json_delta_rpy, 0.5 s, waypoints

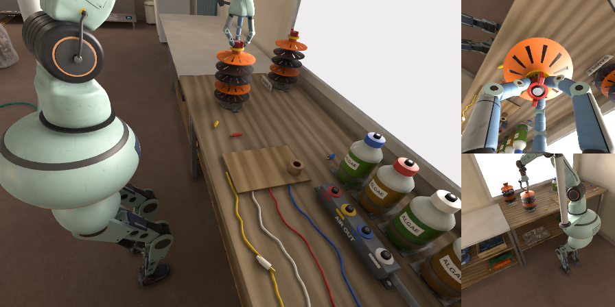R 519 138 1065, 0 0 -100, 100 -7 0, 28, tips 0 -23 146, 20 8 145, -16 14 145. Base. Camera 6 -614 1324, 44 60 -67, 85 -51 10

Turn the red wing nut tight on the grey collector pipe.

{"arm": {"position": {"x": -1.6, "y": -0.5, "z": 20.6}, "rotation": {"roll": 0.0, "pitch": -0.1, "yaw": -0.6}, "grip": 0.40, "thumb": {"thumb_x": 0.0, "thumb_y": -13.8, "thumb_z": 0.2}, "index": {"index_x": 11.1, "index_y": 9.6, "index_z": 1.1}, "middle": {"middle_x": -16.9, "middle_y": 6.2, "middle_z": 1.2}}, "base": {"forward": -0.1, "left": 0.1, "turn_left": 0.0}}
